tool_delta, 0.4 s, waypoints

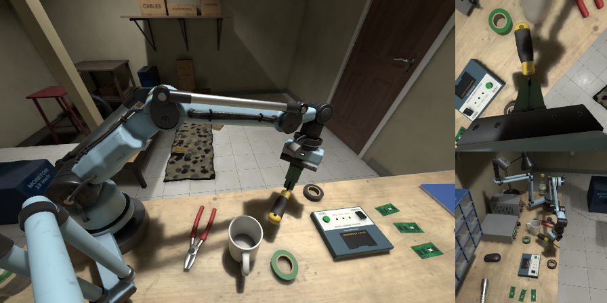R 185 381 314, -17 95 -26, -84 0 55, 5. Camera 477, 0 63 77, 100 0 0

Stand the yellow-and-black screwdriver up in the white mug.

R551505436495461535495
